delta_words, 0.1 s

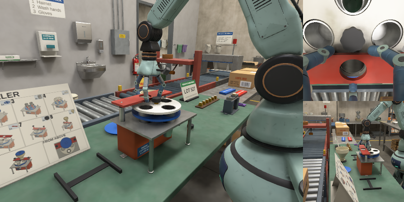R -9 199 703, -1 100 -1, -95 -1 -31, 81, tips 0 -47 146, 37 16 146, -52 29 147. Base. Camera 426, 1 30 95, 100 -2 0

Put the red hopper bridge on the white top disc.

R down 5 tipaway 0 close 15t500505500i490502499m519488499 B500500500
